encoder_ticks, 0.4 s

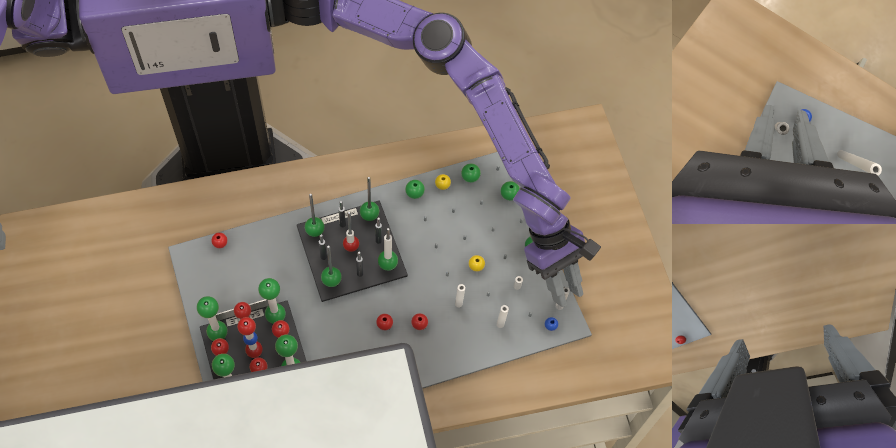R joints 155 -3 -23 77 42 -98 8, 528 -363 1089, 0 0 -100, 0 -100 0, 94. L joints 105 56 56 44 90 57 -3, 667 635 880, 49 23 -84, 42 -91 0, 26. Torso joints 649. Base. Camera 1349 203 2542, -47 2 -88, 12 99 -4
3817,2014,1783,2921,2526,932,2138,94,3243,2681,2680,2554,3069,2694,2018,26,649,0,0,2048

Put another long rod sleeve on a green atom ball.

3817,2014,1783,2921,2526,931,2138,94,3229,2681,2683,2552,3075,2680,2023,26,649,0,0,2048
